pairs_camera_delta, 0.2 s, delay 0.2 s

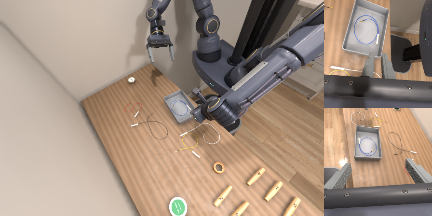R 4 -254 776, 21 98 5, -89 21 -40, 110. L 162 1 672, -9 -5 99, 80 -59 5, 13. Camera 701, -8 -55 -83

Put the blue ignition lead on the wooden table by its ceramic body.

R: position x=+0 y=+0 z=+0 rotation rx=-0.1 ry=+0.0 rz=+0.0 | L: position x=-18 y=-2 z=+60 rotation rx=+0.2 ry=+4.2 rz=+4.9
